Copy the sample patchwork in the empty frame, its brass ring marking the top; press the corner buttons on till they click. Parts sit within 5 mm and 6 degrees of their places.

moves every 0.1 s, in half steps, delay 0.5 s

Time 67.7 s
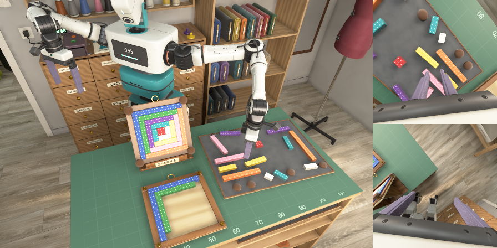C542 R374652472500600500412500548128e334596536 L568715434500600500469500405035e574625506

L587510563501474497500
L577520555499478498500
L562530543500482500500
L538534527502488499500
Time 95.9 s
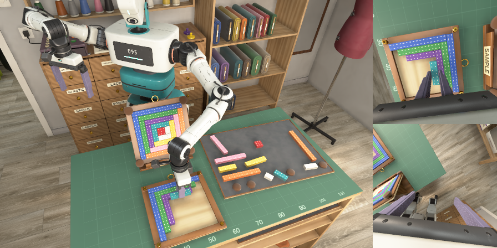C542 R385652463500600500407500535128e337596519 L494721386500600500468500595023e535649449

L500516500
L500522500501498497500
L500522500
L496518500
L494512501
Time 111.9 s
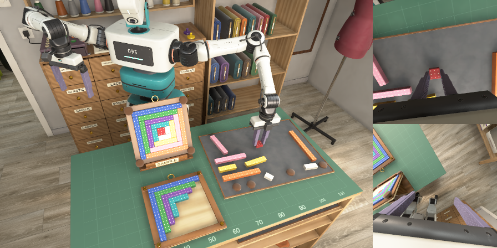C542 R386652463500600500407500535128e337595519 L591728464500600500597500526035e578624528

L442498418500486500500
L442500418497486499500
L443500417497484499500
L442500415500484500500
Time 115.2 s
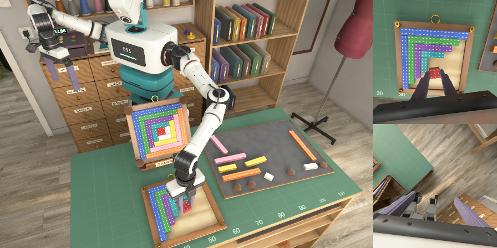C542 R367652480500600500417500556128e333595543 L495721371500600500587500550035e530645441

B500500425
B500500430
B500500435
L502500499 B500500442
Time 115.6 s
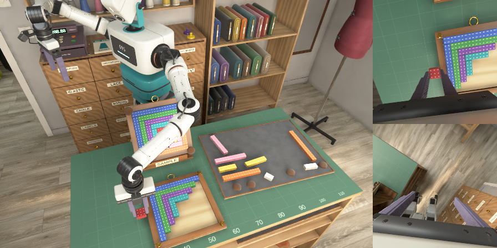C542 R352652501500600500432500574128e334595570 L452721365500600500596500528035e502645425

B500500450
L502500499 B500500458
R501500497 B500500468
L502500499 B500500478
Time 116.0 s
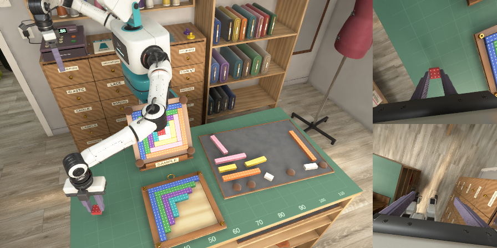C542 R344652522500600500448500586128e342596597 L414721369500600500600500508035e472645417

B500500489
R499500498 L503500498 B495500497
B483500500
B468500499
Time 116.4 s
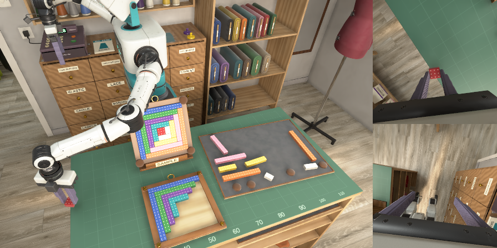C542 R341652539500600500463500593128e350596613 L386721377500600500600500492035e450645415

B455500497
B448500496
R503498501 B446500496
L500502500 B450500497
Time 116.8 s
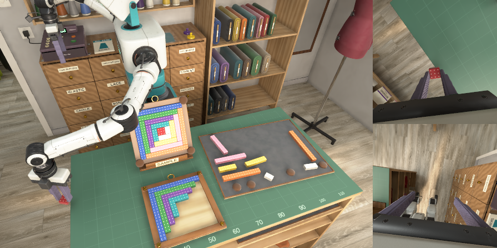C542 R341652544500600500467500594128e353595617 L380721380500600500599500488035e446645415

B460500498
B474500498
B490500499
B500500501
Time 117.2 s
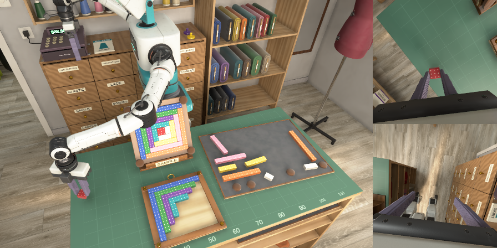C542 R361652552500600500467500595128e370595624 L398721387500600500599500487035e462645421

B502500504
B501500507
B500500510
B499500512
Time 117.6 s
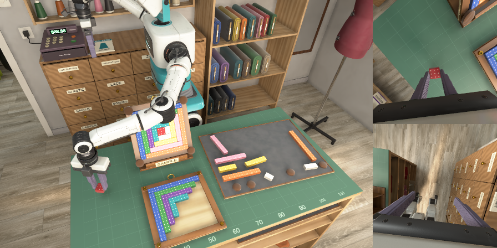C542 R376651558499600500468500595128e388595630 L412721393499600500599501487035e478645427

B499500514
B500500515
B500500516
B500500516
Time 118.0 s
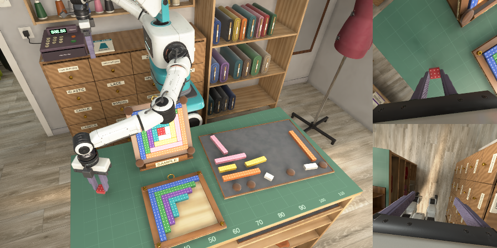C542 R375652556500600500467500594128e387595629 L414721392500600500599500488035e479645427

B500500516
B500500515
B499500514
B500500513
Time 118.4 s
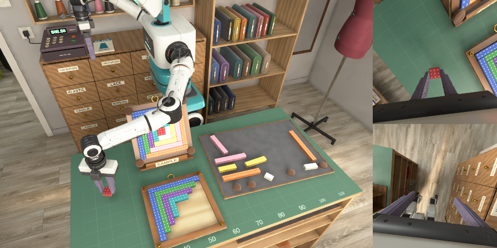C542 R375652551500600500463500593128e385595625 L421721389500600500600500493035e485645427

B500500511
B500500509
B500500506
hold
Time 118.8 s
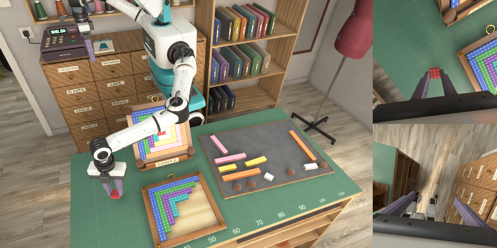C542 R376652545500600500458500591128e382595620 L430721386500600500600500497035e492645427

hold
B500500501
hold
B500500502
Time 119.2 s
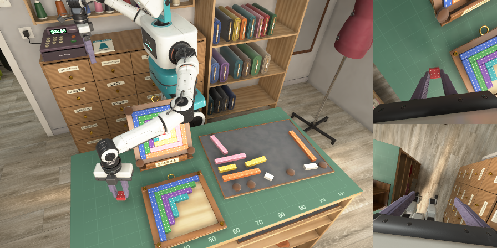C542 R377652542500600500455500589128e380595617 L436721384500600500600500501035e496645427

B500500502
B500500503
B500500504
B500500504
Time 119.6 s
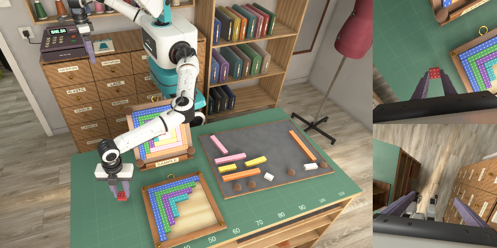C542 R377652542500600500455500589128e380595616 L436721384500600500600500501035e497645427

B500500504
B500500505
B500500506
B500500506
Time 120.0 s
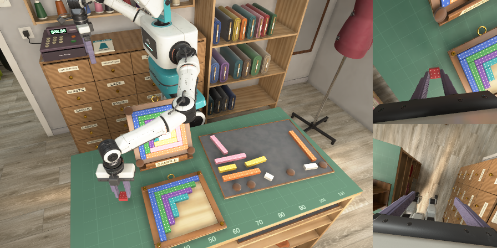C542 R377652541500600500454500589128e379595615 L438721384500600500600500502035e498645427

B500500507
B500500507
B500500507
B500500507
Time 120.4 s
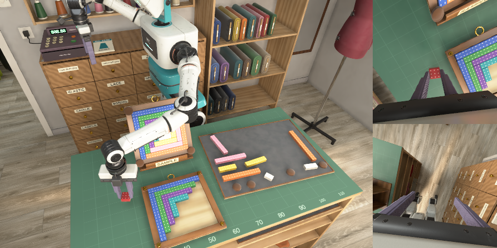C542 R377652539500600500453500588128e379595614 L440721383500600500600500503035e500645428

B500500508
B500500508
B500500508
B500500509
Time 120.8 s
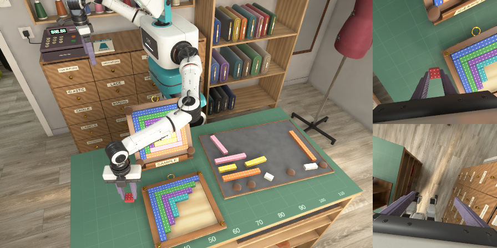C542 R378652537500600500451500587128e378595612 L444721382500600500600500505035e503645428

B500500509
B500500509
B500500509
B500500509
